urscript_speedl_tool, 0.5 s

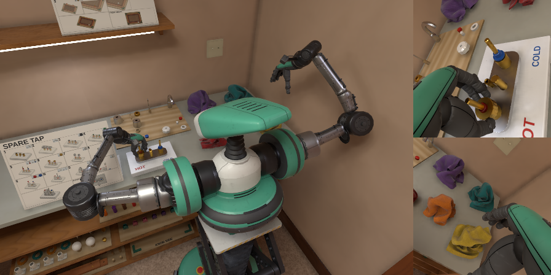R 337 533 977, 0 100 0, -39 0 92, 96, tips 15 -12 123, 21 106 124, 4 106 125, -13 107 122, -28 104 102. L -332 840 854, 0 100 -1, -46 0 -89, 30, tips 15 -24 125, 26 -69 126, 6 -69 126, -10 -42 56, -22 -42 51. Base. Camera 920, 0 66 75, 100 0 0

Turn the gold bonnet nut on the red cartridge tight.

speedl(in_tool([0.000, 0.000, 0.000, 0.00, 0.00, 0.00]), a=5) # right
rq_move(0) # right
set_thumb([0.000, 0.000, 0.000]) # right
set_index([0.000, 0.000, 0.000]) # right
set_middle([0.000, 0.000, 0.000]) # right
set_ring([0.000, 0.000, 0.000]) # right
set_little([0.000, 0.000, 0.000]) # right
speedl(in_tool([0.000, -0.001, 0.000, -0.01, 0.00, -1.70]), a=5) # left
rq_move(136) # left
set_thumb([-0.001, 0.015, 0.000]) # left
set_index([0.000, -0.015, -0.001]) # left
set_middle([0.001, -0.019, 0.000]) # left
set_ring([0.000, 0.004, 0.010]) # left
set_little([-0.001, 0.001, 0.006]) # left
set_base([0.000, 0.000, 0.000])
